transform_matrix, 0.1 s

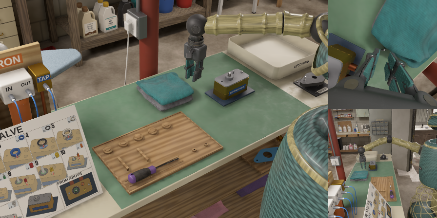R 846 -271 79, 0 -1 -100, 98 18 0, 24. Base. Camera -243 816 1043, 61 -52 -60, -63 -77 3
matrix: -0.177 0.984 -0.002 0.846 0.984 0.177 -0.005 -0.271 -0.005 -0.003 -1.000 0.079; gripper: 0.024
base: 0.000 0.000 0.000

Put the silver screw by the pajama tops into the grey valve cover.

matrix: 0.136 0.991 -0.004 0.840 0.991 -0.136 -0.004 -0.275 -0.004 -0.003 -1.000 0.077
